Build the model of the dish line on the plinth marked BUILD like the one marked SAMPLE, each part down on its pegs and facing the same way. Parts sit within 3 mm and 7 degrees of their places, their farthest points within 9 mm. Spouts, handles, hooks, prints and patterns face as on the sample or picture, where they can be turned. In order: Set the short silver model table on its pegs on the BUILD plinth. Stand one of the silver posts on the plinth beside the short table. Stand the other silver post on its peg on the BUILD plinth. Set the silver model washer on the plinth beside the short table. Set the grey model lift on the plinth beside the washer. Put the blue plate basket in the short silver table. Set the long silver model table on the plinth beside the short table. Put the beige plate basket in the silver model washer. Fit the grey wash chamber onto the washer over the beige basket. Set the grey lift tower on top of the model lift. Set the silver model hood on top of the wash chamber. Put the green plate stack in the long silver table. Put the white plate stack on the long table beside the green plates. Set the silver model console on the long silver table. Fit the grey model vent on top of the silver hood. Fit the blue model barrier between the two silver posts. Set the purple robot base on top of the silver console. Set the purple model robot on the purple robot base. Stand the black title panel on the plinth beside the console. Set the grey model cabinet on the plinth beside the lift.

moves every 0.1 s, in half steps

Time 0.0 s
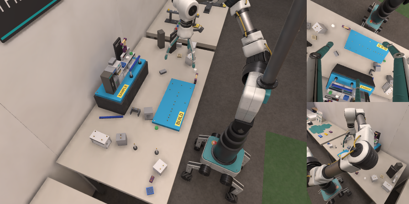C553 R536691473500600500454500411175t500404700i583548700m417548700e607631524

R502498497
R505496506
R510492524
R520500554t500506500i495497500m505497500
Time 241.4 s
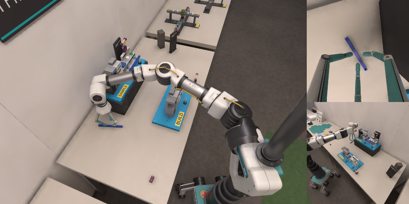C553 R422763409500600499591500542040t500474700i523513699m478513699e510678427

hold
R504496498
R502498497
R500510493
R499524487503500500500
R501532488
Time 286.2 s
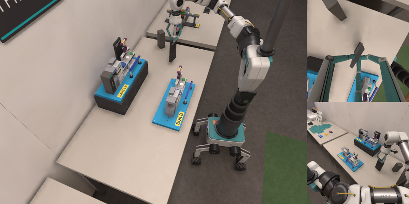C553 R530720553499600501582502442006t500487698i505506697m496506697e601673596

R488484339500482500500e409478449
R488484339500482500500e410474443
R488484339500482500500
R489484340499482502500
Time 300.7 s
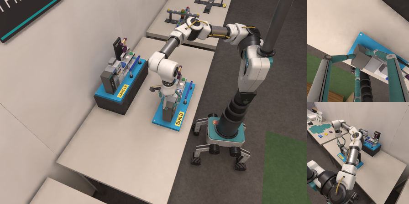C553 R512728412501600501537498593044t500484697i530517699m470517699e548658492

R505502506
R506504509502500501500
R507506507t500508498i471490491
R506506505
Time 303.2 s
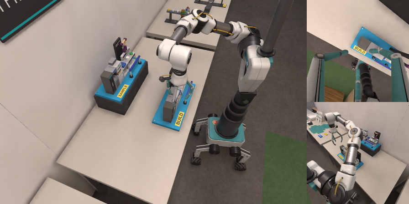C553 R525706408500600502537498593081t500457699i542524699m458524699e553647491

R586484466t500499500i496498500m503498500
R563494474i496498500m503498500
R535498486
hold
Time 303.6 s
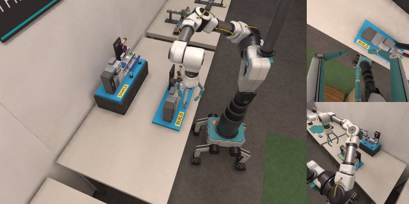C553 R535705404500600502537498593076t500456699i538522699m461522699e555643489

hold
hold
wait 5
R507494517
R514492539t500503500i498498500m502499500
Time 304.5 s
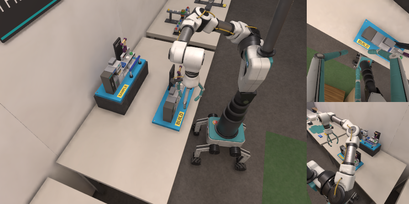C553 R536705405501600502537498593076t500456699i538522699m461522699e555643490

R524498574t500505500i496497500m504497500
R531514604t500505500
R538530628t500505500i496498500m504498500
R542540641t500505500i496498500m504498500
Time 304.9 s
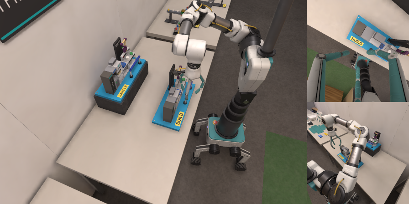C553 R540707421500600502537498593065t500462699i534519699m465520699e553643508

R542546644498502499500t500505500i496498500m504498500
R544550645t500505500i496498500m504498500
R543556642t500505500i496498500m504498500e524534648
R541562638500500500500t500505500i496498500m504498500e533540642
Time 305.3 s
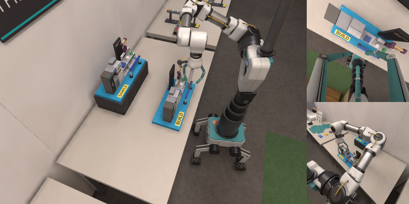C553 R547715444500600500537500593055t500468699i530517699m470518699e555648536

R542572631t500505500i496498500m504497500e541544635
R537584623t500505500i496498500m504497500
R531594601t500505500i496498500m504498500
R526600577t500505500i496498500m504498500
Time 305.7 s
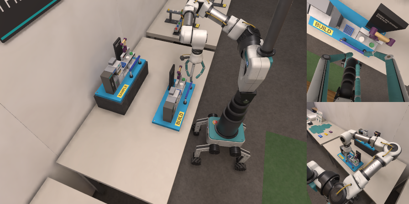C553 R554731470500600500537501593041t500476699i524514699m475514699e562657558

R517586544t500505500i496498500m504498500
R509564521t500505500i496498500m504498500
R504534505t500505500i496497500m504498500
R501514498t500505500i496497500m504498500
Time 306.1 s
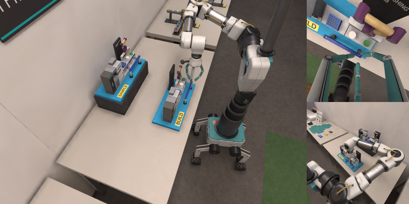C553 R556744477500600500537500593029t500482699i519512699m480512699e564664564

Rt500505500i496498500m504498500
Rt500505500i496498500m504498500
Rt500505500i496498500m504498500
Rt500505500i496498500m504497500
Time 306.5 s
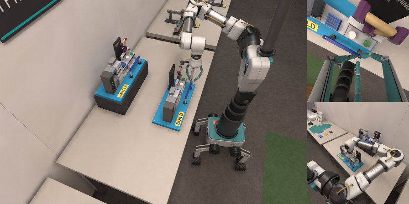C553 R556745477500600500537500593017t500489699i514509699m485509699e564665564

Rt500505500i496498500m504497500
Rt500505500i496498500m504497500
R501498496t500505500i496498500m504498500
Ri496498500m504498500
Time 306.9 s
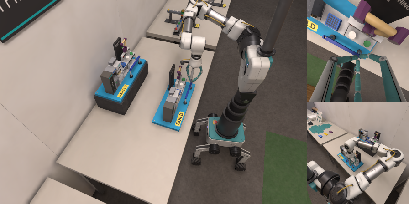C553 R556745477500600500537500593005t500496699i509506699m490505699e564665564

Ri497497500m504498500
Ri496497500m504498500
Ri496497500m504497500
Ri495497500m505497500
R501500498t500504499i496498498m504498498
R501504498t500506498i494496497m507496497
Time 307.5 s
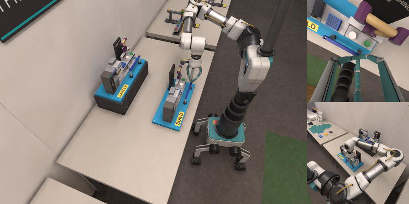C553 R556745476500600500537500593000t500496700i506504700m494504701e564665564

R501508498i494496497
R500512497
R500512497
R501512498
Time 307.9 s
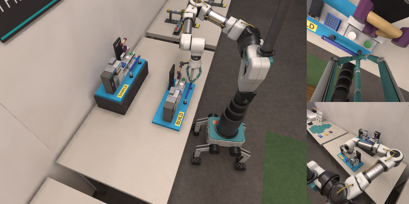C553 R556747476500600500537500593000t500496700i506504700m494504700e563666564

R501512498
R502512497
R502512497
R501512498t500511495i487492494m513492494
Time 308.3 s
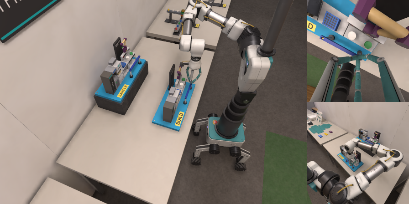C553 R556748476500600500537500593000t500497700i506504699m495504700e563667564

R501498498t500518492i478487489m521487489
Rt500520491i475485487m524485487
Ri476485488m524485488
R502498497
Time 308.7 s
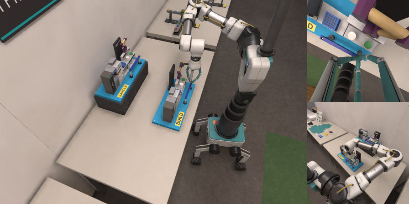C553 R556748476500600500537500593000t500498699i504504699m496504699e563667564

hold
hold
R501480498
R502460497t500519492i477486488m523486488
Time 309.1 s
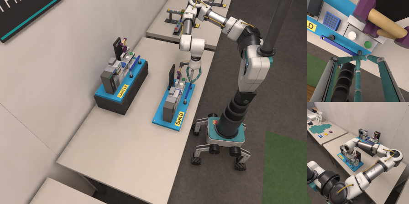C553 R556747476500600500537500593000t500498699i504504699m496504699e563667564

R503438495t500505496i490493494m510493494
R508428489t500480500i513507499m487507499
R515418476t500464501i530517501m470517501
R522412462t500466502i530518502m470518502
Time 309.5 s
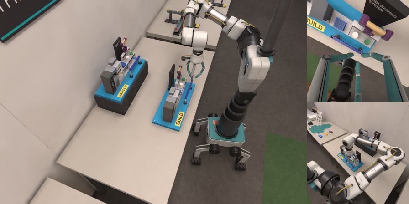C553 R557734474500600500537500593046t500469699i524515699m476515699e564661562

R531410451t500481500e494446461
R534414446e496440458
R531428451t500499500e497450463
R524448463
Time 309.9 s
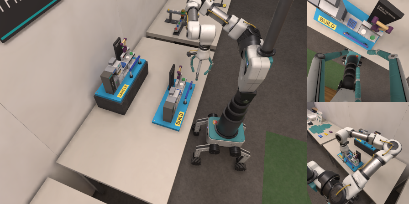C553 R562721466500600500537500593070t500459699i535521699m465521699e563650554

R514470478
Rt500501500i499499500m501499500
hold
hold
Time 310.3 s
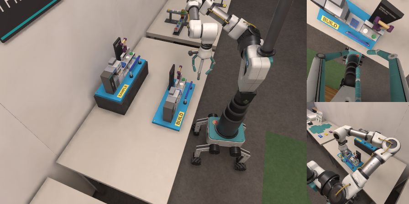C553 R563717464500600500537500593068t500459699i535521699m465521700e562648552

hold
hold
hold
hold
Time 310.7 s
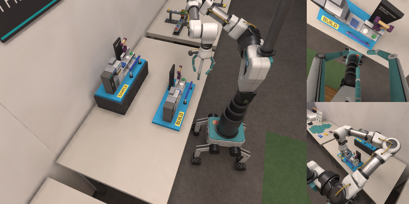C553 R563717464500600500537500593068t500460699i535520699m465520700e562648552

hold
hold
hold
hold
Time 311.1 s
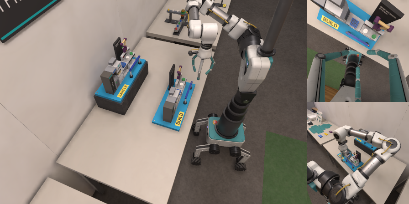C553 R563717464500600500537500593068t500460699i535520699m465520700e562648552

done
